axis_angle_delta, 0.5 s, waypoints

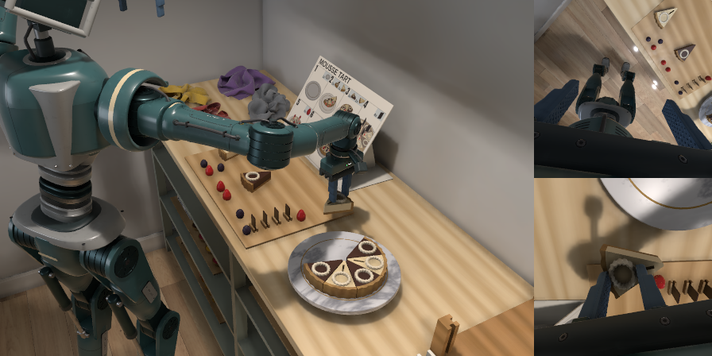R 325 -609 114, 0 0 -100, -89 46 0, 35. L 352 -18 520, 0 0 -100, 0 -100 0, 110. Base. Camera -751 -914 928, 74 36 -57, 43 -90 0

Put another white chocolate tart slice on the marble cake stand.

right position: -9.4 -5.6 2.3; rotation: 0.01 0.01 1.00 33.6; gripper: 3.3
left position: 0.0 0.0 0.0
